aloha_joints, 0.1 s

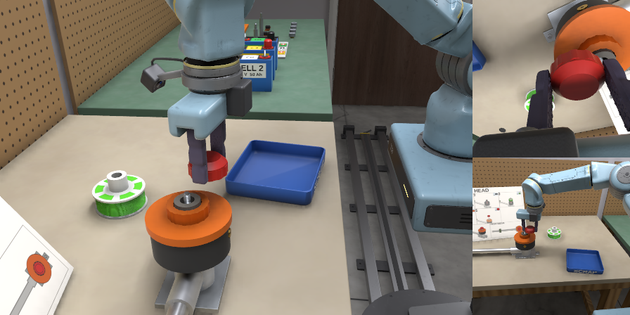R joints -18 48 51 74 -63 88 -125, 488 422 168, 0 1 -100, 20 98 1, 45. Torso joints 514. Camera 382 917 426, 14 -87 -46, -99 -15 -3
[-0.317, 0.842, 0.897, 1.298, -1.097, 1.530, -2.176, 0.63, 0.514]

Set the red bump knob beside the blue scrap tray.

[-0.348, 0.712, 0.720, 1.515, -0.863, 1.297, -1.788, 0.50, 0.513]
